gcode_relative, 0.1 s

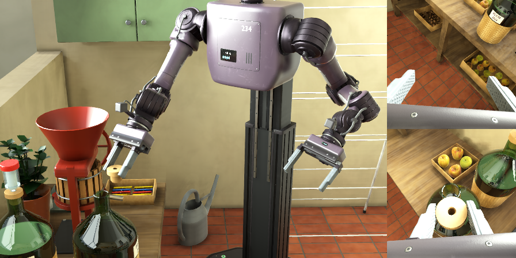R 685 -30 361, 72 0 -69, 0 -100 0, 45. L 315 340 295, 75 -23 -62, -17 -97 15, 110. Base. Camera 1550 873 940, -75 -56 -35, -59 80 -1

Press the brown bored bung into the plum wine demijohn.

T1 G91 G1 X15.7 Y0.4 Z-0.8 A0.0 B0.0 C0.0 S34.7
